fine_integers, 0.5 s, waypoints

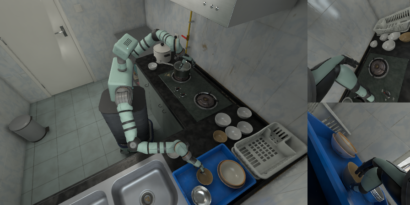R 524 -647 61, 28 -33 -90, 65 -62 43, 27, tips 13 19 104, 18 59 106, 3 60 105. L 530 -25 402, 0 0 -100, -100 0 0, 81, tips 13 10 103, 18 -89 104, 3 -90 105. Base. Camera 270 -892 1061, 0 64 -77, 100 -5 -5
52417,-64746,6106,24965,10488,1813,2729,1257,1934,10448,1786,5875,10562,281,5971,10540,53017,-2485,40227,-22188,22190,-19,8060,1269,1031,10332,1783,-8903,10426,347,-8952,10525,0,0,0

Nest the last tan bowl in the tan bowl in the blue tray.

55974,-58229,10247,24356,11746,2362,2815,1260,1931,10454,1783,5919,10569,272,6013,10547,52974,-2505,40254,-22216,22212,22,8060,1269,1031,10332,1783,-8903,10426,347,-8952,10525,31,40,-13
